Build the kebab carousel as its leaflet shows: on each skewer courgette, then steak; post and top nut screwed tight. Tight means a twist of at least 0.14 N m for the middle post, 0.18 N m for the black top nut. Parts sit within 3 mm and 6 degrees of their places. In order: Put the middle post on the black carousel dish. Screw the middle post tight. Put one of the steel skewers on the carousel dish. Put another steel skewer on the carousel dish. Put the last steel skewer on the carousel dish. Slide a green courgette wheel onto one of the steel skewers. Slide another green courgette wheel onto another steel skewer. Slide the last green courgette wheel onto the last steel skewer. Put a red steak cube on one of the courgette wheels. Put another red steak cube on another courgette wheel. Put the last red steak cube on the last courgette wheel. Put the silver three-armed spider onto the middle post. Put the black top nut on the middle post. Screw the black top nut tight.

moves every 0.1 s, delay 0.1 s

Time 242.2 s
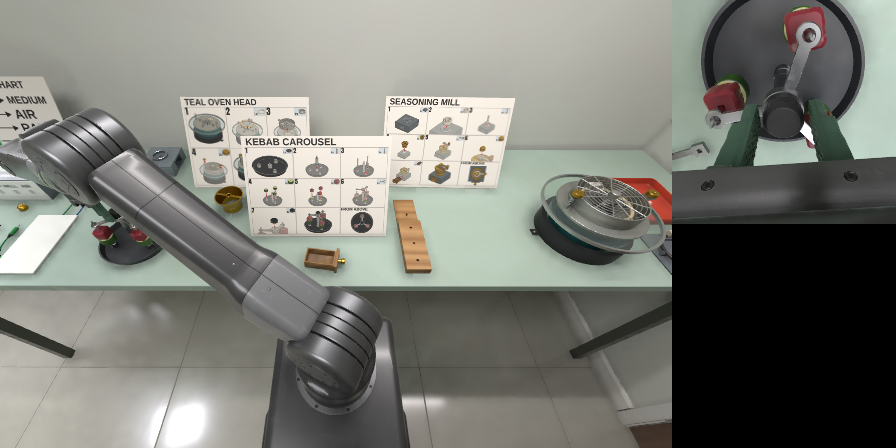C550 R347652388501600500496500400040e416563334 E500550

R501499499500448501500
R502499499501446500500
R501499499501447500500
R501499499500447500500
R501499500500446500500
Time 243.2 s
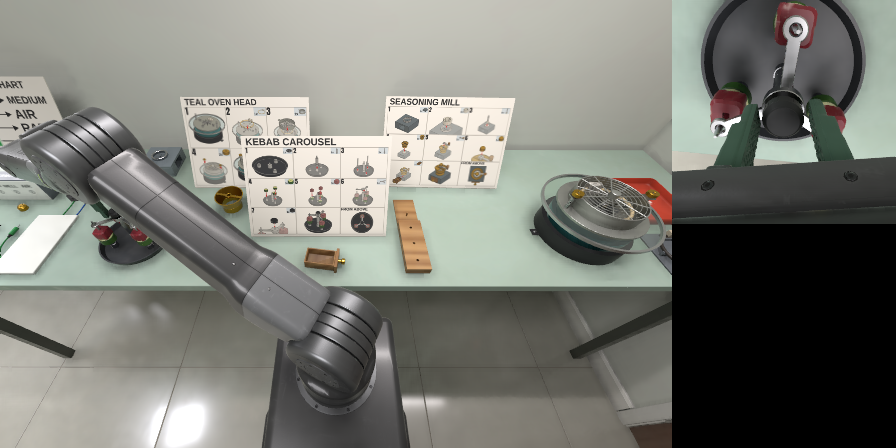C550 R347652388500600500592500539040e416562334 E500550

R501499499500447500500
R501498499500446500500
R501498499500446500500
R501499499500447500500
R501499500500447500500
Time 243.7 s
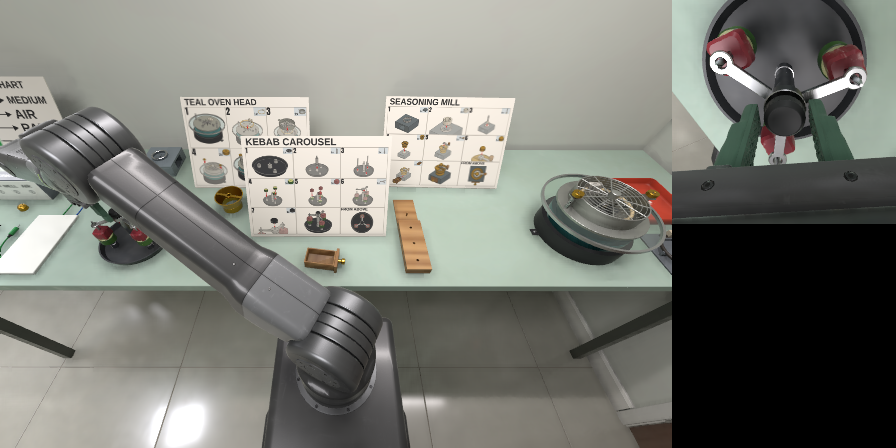C550 R347652388500600500516500599040e416562334 E500550

R501499500500447500500
R501499499500447500500
R501499499500446500500
R501499499500446500500
R502499499500447501500
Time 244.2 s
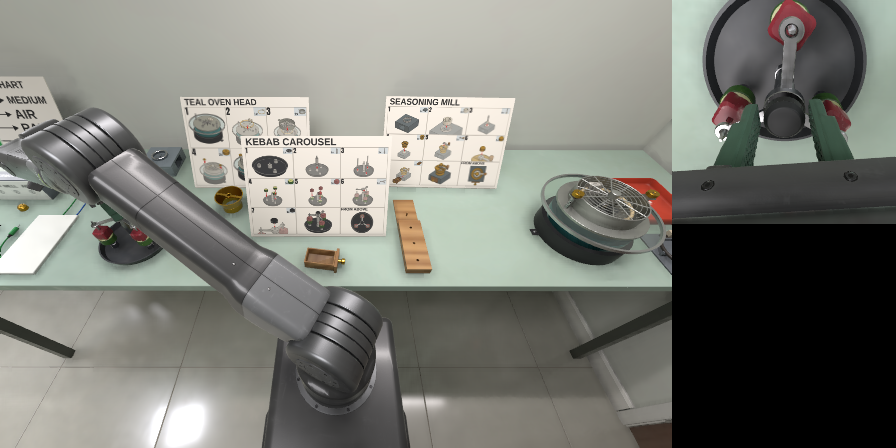C550 R347652388500600500424500565040e416563334 E500550

R502499499500447501500
R501499499500447500500
R500499499501446500500
R501499499501446500500
R502499499500447500500
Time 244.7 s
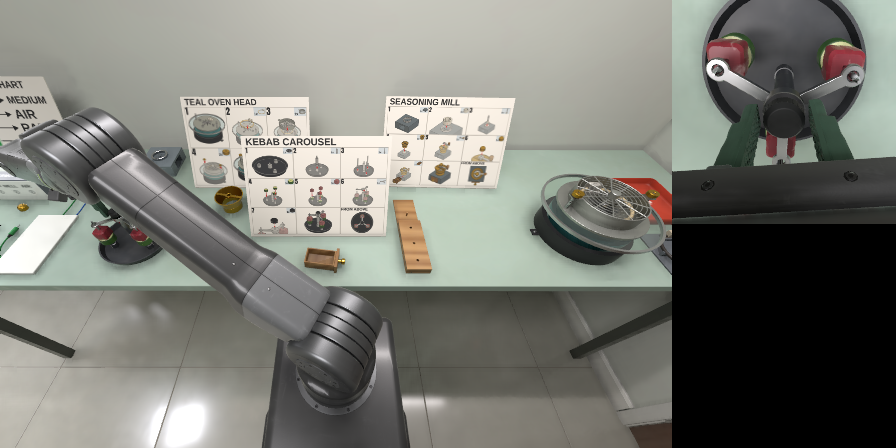C550 R347652388500600500405500470040e416562334 E500550

R501499499500451500500
R501499500500469501500
R501499499
R501499499500499500500
R500499499500500500500
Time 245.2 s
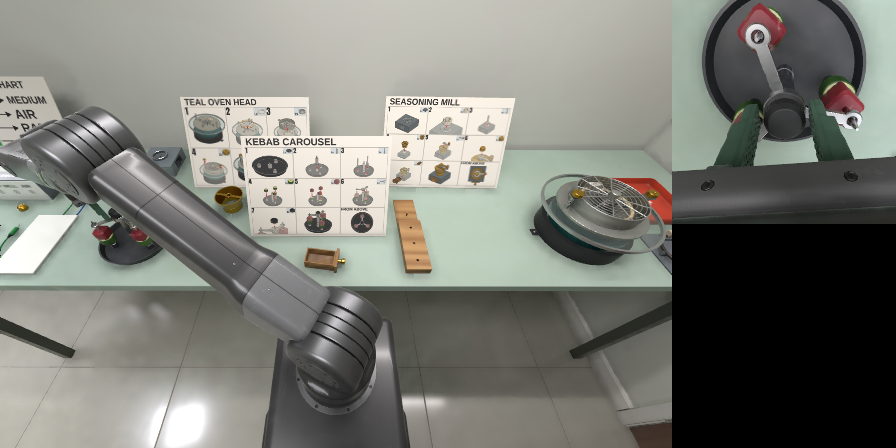C550 R347652388500600500429500430040e416562334 E500550

hold
hold
hold
R502499499500500500487
hold
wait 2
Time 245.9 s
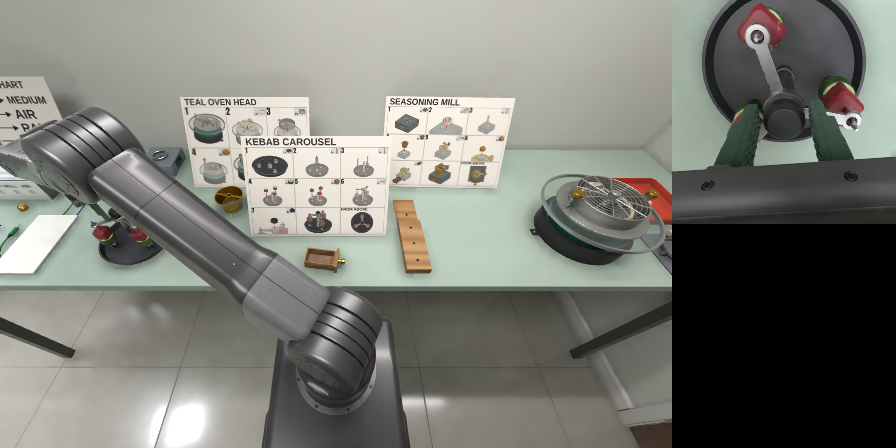C550 R347652388500600500429500430031e417562334 E500550

hold
hold
R501498499500504500494
R501498499500523500500
R501499499500542500500
R501499500500551500500
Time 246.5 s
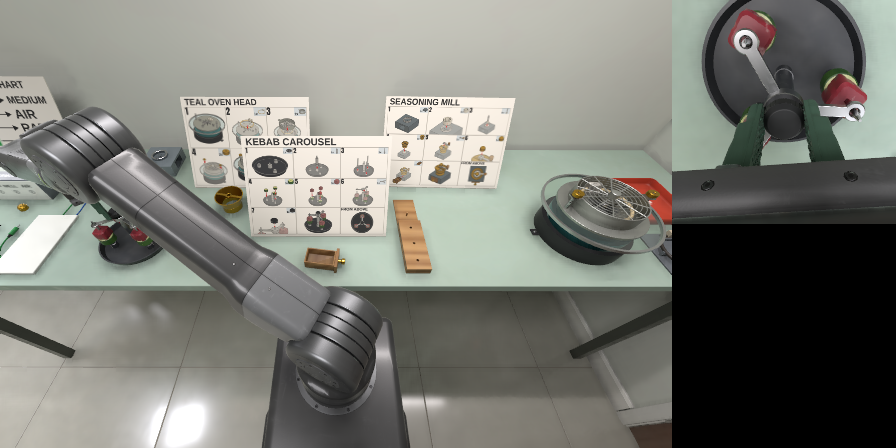C550 R347652388500600500410500457031e417562334 E500550

R501499500500553500500
R501499500500554500500
R501499500500554500500
R502499500500553500500
R502499500500553500500
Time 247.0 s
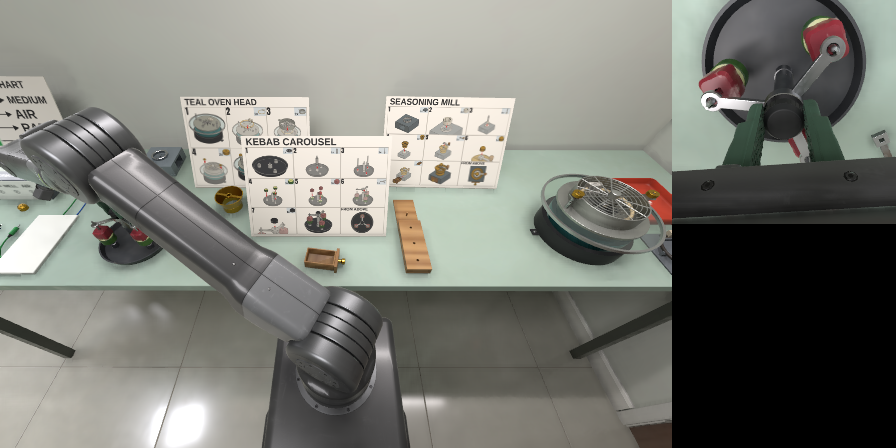C550 R347652388500600500415500553031e417562334 E500550

R502499499500554500500
R502499499500554500500
R502499499500553500500
R503499499500553500500
R503499499500554500500
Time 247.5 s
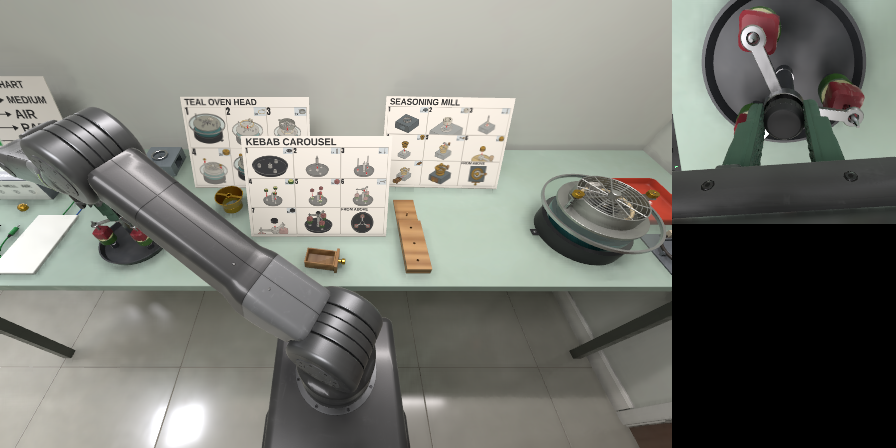C550 R347652388500600500500500600031e417562334 E500550

R503499499500554500500
R503499498499553500500
R503499498499553500500
R503499498499554499500
R502499498499554500500
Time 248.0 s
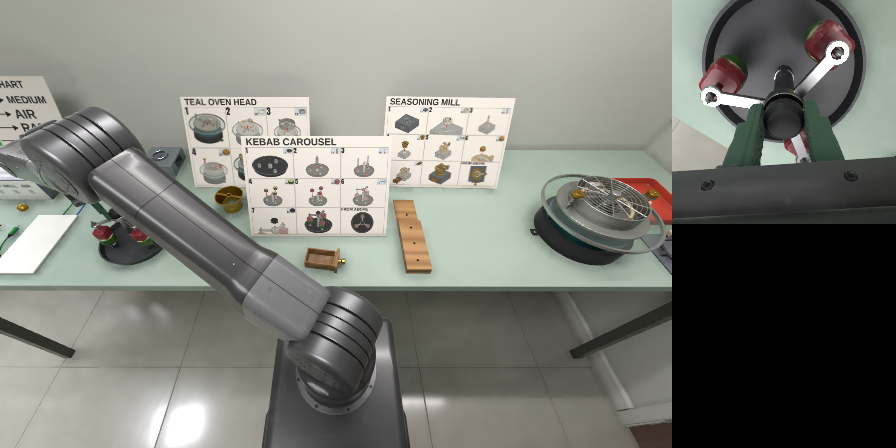C550 R347652388500600500585500552031e417562334 E500550

R502499498500553500500
R502499498500553500500
R502499498500553500500
R502499498500554500500
R501499498500554500500
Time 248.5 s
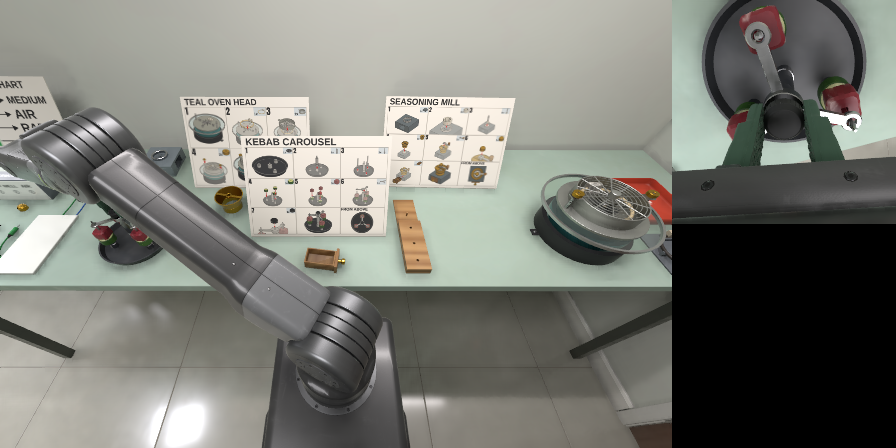C550 R347652388500600500590500455031e416563334 E500550

R501499498500553500500
R501499498500553500500
R501499498500554500500
R501499498500554500500
R501499498500549500515
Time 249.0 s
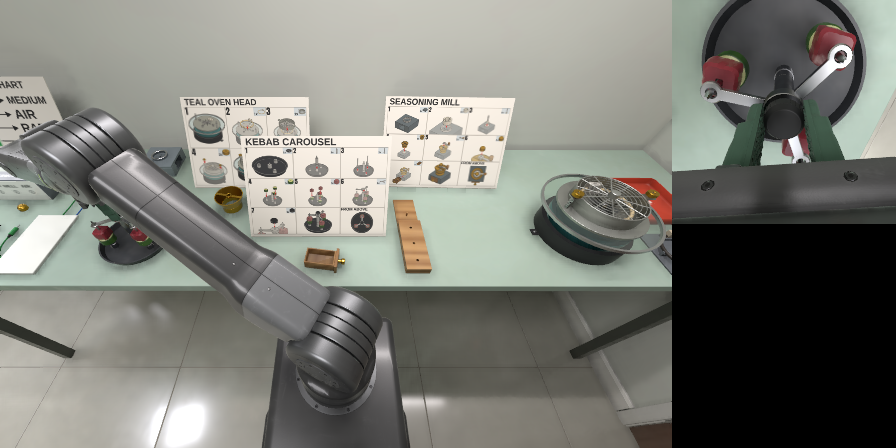C550 R347652388500600500509500400031e416563334 E500550

R501499498500531500509
hold
hold
hold
R501499500
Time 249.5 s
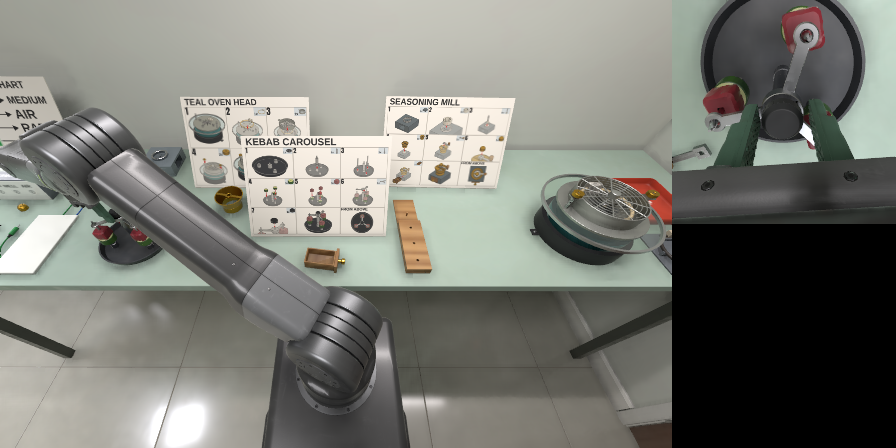C550 R347652387500600500482500402040e416563334 E500550

R501499500500496501500
R501499500500478501500
R501499499500459500500
R501499499500450500500
R501499499500448500500
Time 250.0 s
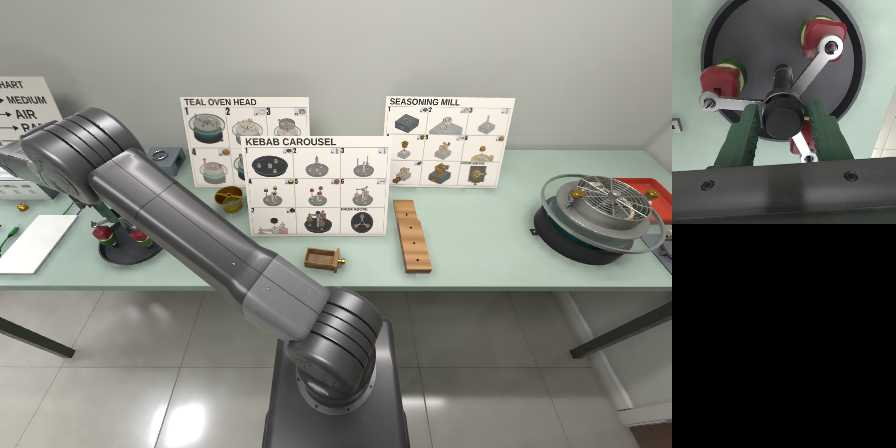C550 R347652388500600500533500406040e416563334 E500550

R501498499500447500500
R501499499500447500500
R501499499500448500500
R501499499500448500500
R501499499500448500500
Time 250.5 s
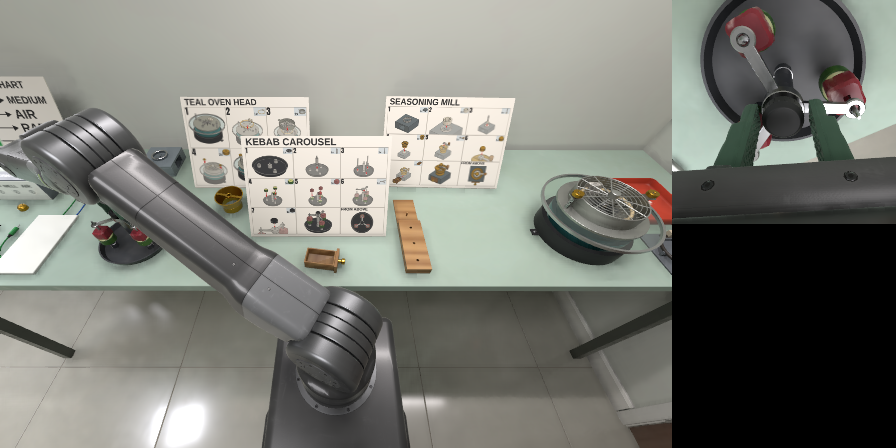C550 R347652388500600500597500477040e416563334 E500550

R502499499500448500500
R502499500500448500500
R501499500500448501500
R501499499500448500500
R501499499500447500500
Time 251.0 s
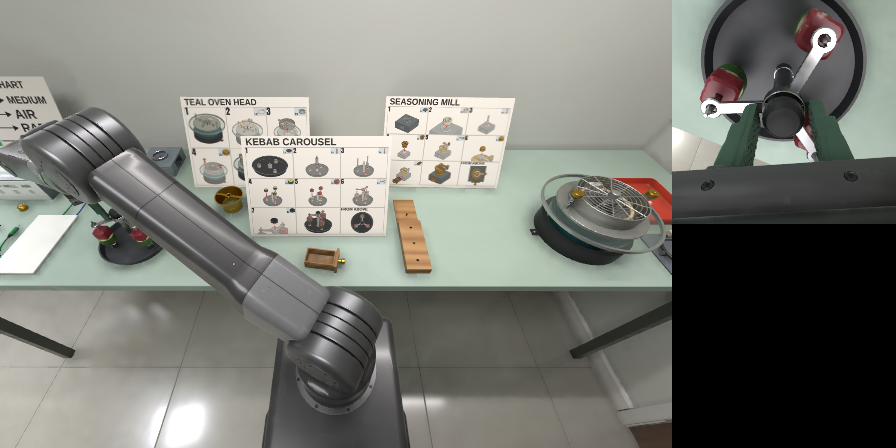C550 R347652388500600500573500568040e416562334 E500550

R500499499500447500500
R501499499500448500500
R501499499500448500500
R501499499500448501500
R501499499500448501500
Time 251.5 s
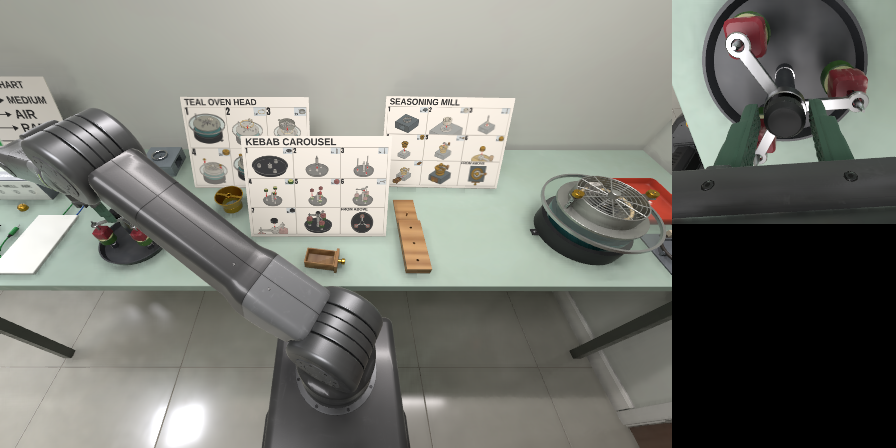C550 R347652388500600500483500598040e416563334 E500550

R502499499501448500500
R501499499501448500500
R501498499500451500500
R501498500500469500500
R501499500
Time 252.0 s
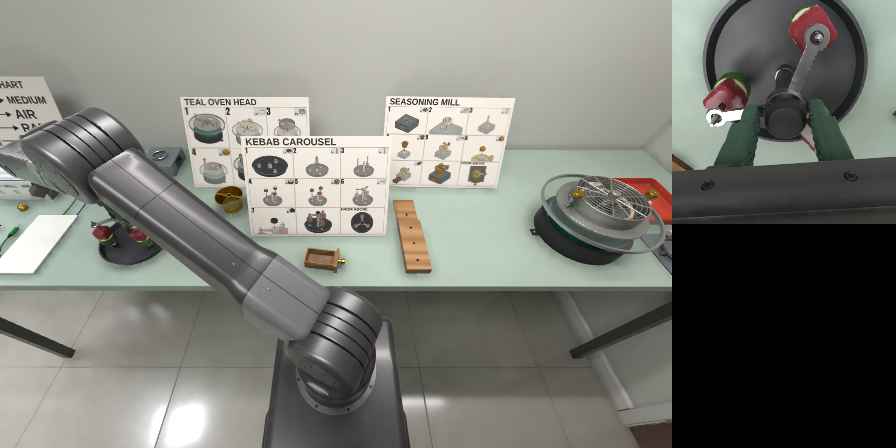C550 R347652388500600500414500551040e416562334 E500550

hold
hold
R501499499500500500486
hold
hold
hold
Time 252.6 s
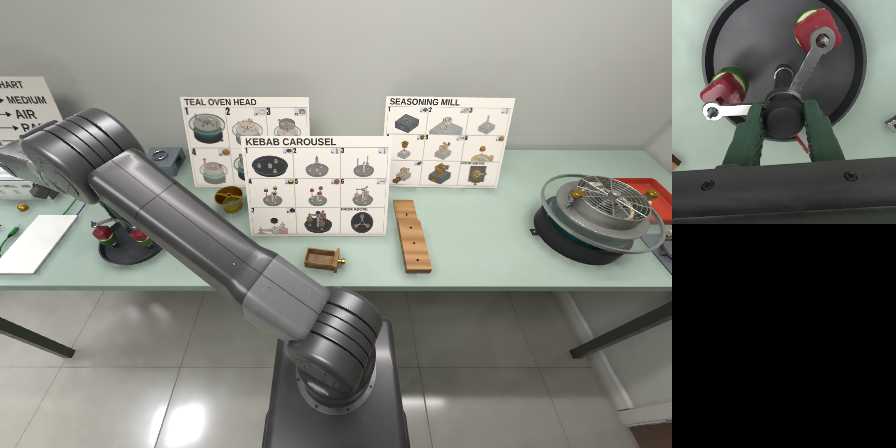C550 R347652388500600500414500550031e416563334 E500550

hold
R502499499500500500494
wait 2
R502499499500522500500
R501499499500544500500
R501499499500552500500
R502499499500553500500
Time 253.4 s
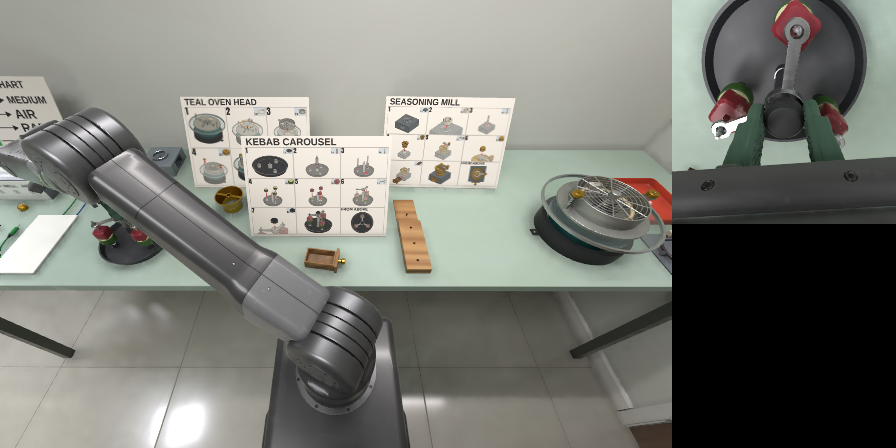C550 R347652388500600500450500587031e416563334 E500550

R502499499500553500500
R502499499500552500500
R502499499500552500500
R502499499500552500500
R502499499500552500500
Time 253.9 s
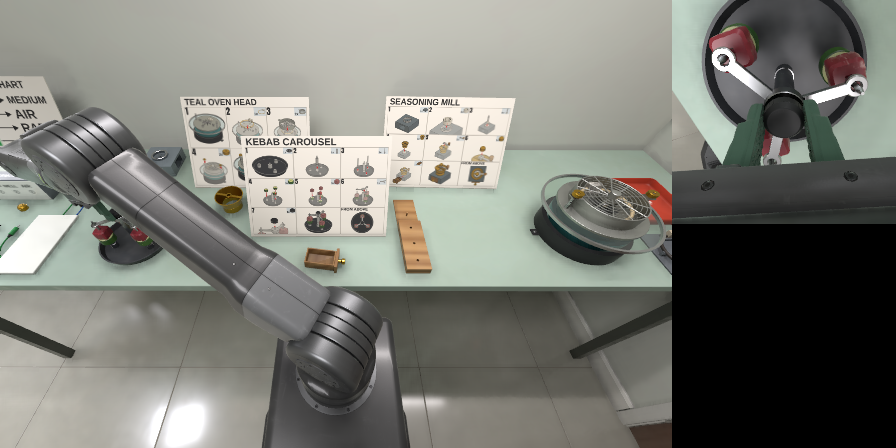C550 R347652388500600500545500589031e417562334 E500550

R502499499500553500500
R502499499500553500500
R502499499500552499500
R502499498500552499500
R502499498500552500500
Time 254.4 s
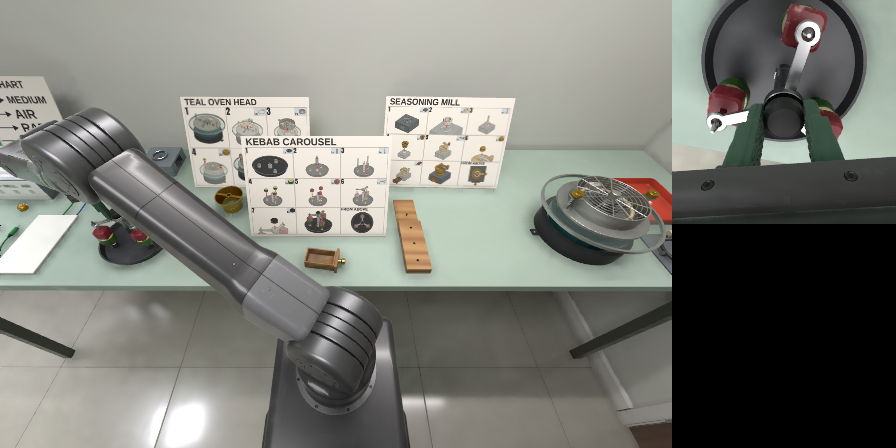C550 R347652388500600500599500511031e417562334 E500550

R502499499500553500500
R502499499500553500500
R502500499500552500500
R501500498500552500500
R501500498500553500500
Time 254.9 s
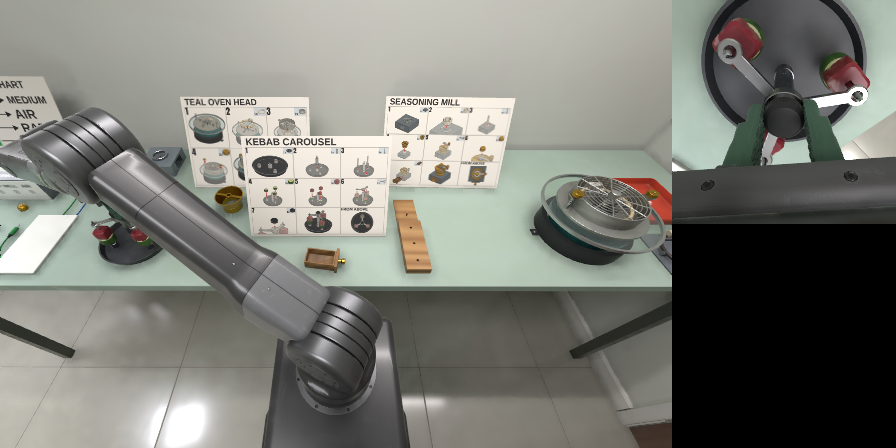C550 R347652388500600500563500423031e416563334 E500550

R501500499500552500500
R502500499500547500500
R502500499500541500500
R501500499500525500500
R501500499500509500500
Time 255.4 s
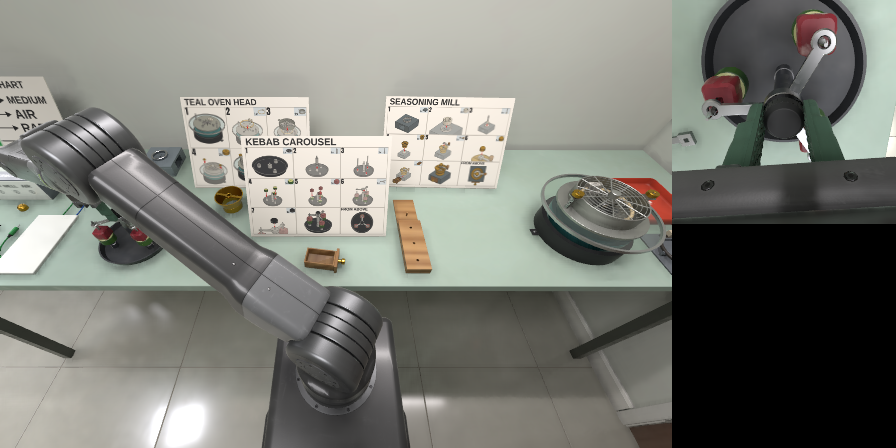C550 R347652388500600500493500400031e416563334 E500550

hold
hold
R501500499500506500500
R501500499500510500500
R501500499500507500500
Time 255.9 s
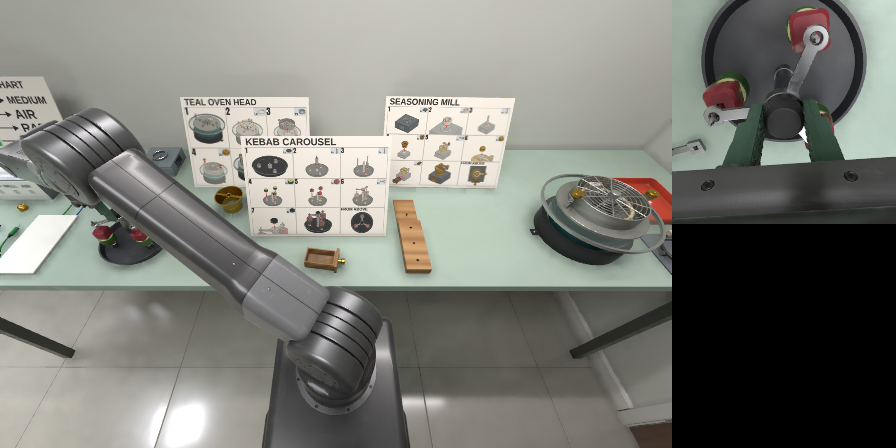C550 R347652388500600500485500401031e416563334 E500550

R501500499500503500500
hold
hold
R501500499500501500515
R501500499500501500509
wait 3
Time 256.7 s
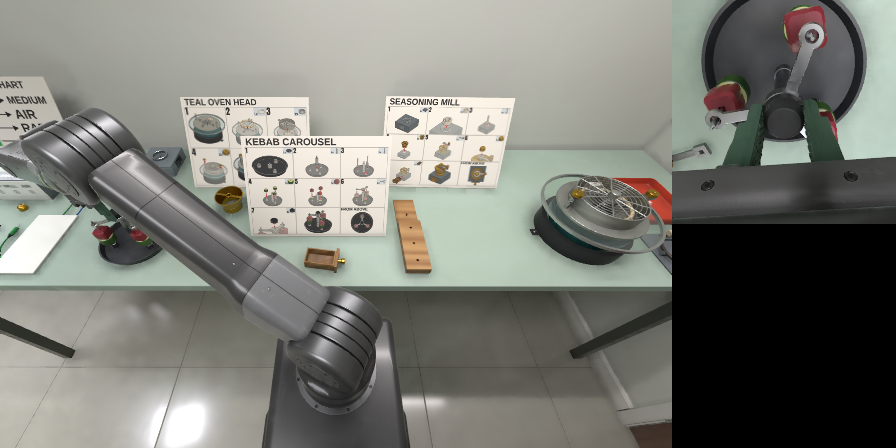C550 R347652388500600500483500402043e416563334 E500550

hold
hold
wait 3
R501489499
R501478499500499500530
R501469497500497500500
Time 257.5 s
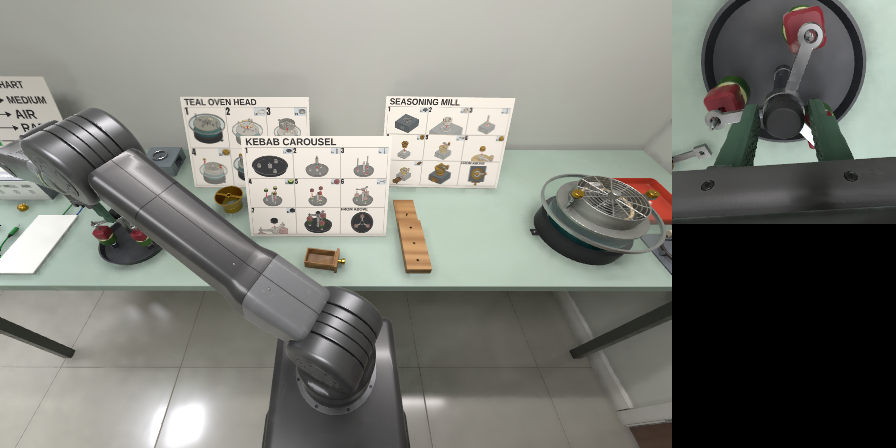C550 R347650388500600500482500402040e417561333 E500550

R501467495500495500500
R501470493500490500500
R502475491500486500500
R502478490500484500500
R501478490500484500500
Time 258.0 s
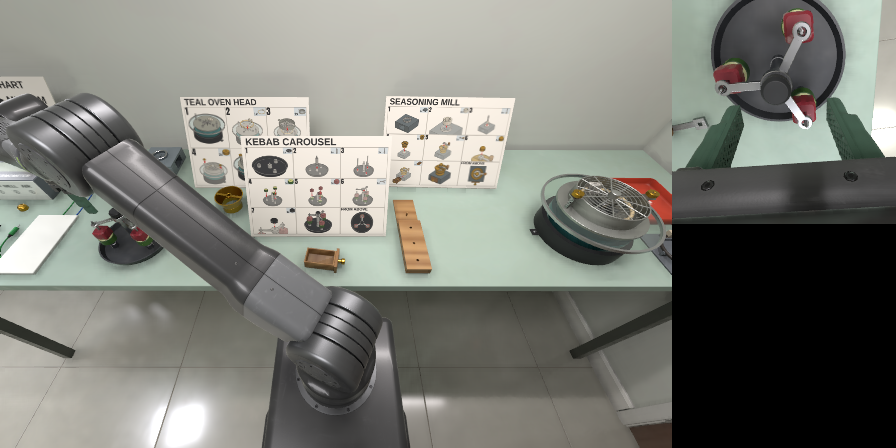C550 R347635385500600500500500400070e420554330 E500550

R501480490500485500500
R501482491500487500500
R501487493500490500500
R501491495500493500500
hold
